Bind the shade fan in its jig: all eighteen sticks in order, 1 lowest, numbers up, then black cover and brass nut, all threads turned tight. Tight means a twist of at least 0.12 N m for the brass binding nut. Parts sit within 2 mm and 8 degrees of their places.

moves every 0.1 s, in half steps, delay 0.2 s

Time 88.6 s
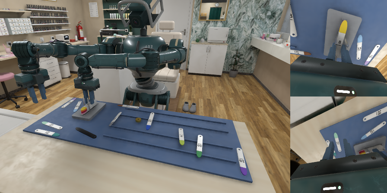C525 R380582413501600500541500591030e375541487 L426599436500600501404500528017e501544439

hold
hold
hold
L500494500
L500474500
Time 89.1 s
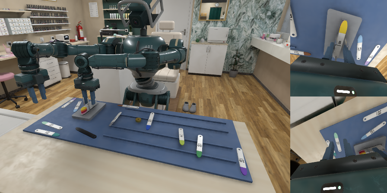C525 R380582413501600500541500591030e375541487 L426600436500600501404500528030e501544439

L506452498
L532436486
L564436470500498500500
L594456451500496500500
L614482443500496498500
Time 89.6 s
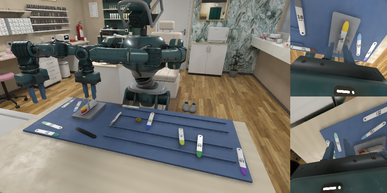C525 R380582413501600500541500591030e375541487 L433588433500600501404500528030e507538436

L622498441500496498500
L622504441500496500500
L620508441502496500500
L622510439502496500500
L622512441500496498500
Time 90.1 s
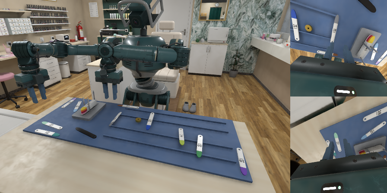C525 R380582413501600500541500591030e375541487 L460586420500600500403500525030e531537427

L622514441500496498500
L620516441500496498500
L618516441500496500500
L618518441500496498500e588510521
L620520441500496498500e586510527
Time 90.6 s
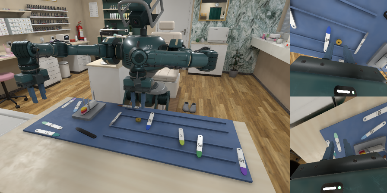C525 R380582413501600500541500591030e375541487 L492589405500600501402500521030e560541426

L618522441500496498500e576510529
L614526443500496500500
L602528449
L582528461500498498500
L556526474500498498500
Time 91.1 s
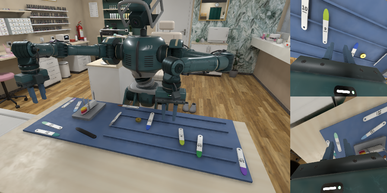C525 R380582413501600500541500591030e375541487 L523595390500600501402499518030e582545433

L530520486
L512512494
hold
hold
hold
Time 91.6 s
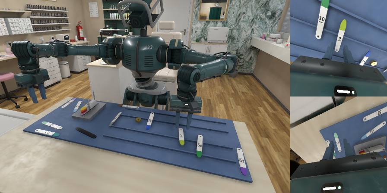C525 R380582413501600500541500591030e375541487 L533600386500600501401500517030e588547436

hold
L500510502492500502500
L500520504486500504500
L500528500484498504500
L498530496486498504500
L498528494
L500524496
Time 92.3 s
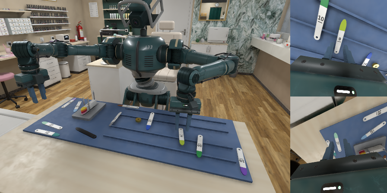C525 R380582413501600500541500591030e375541487 L533604386499600493401500516030e591549438

L500514498
hold
hold
L500500500500500500470
hold
hold
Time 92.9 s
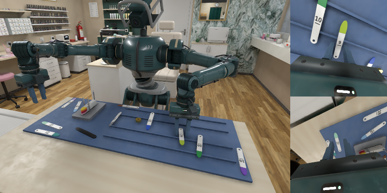C525 R380582413501600500541500591030e375541487 L533609385498599490401499516030e591551439

hold
L498496500
L494478504
L484456508502502500500
L452444524504502500500
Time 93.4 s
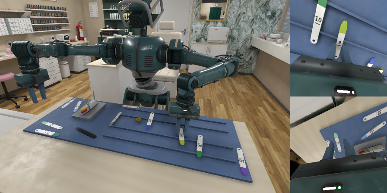C525 R380582413501600500541500591030e375541487 L533608385498599490401499516017e591550439

L418444543506502498500e454468472
L394450553504504498500
L388460555506504498500
L388468557506504498500
L388472557506504498500
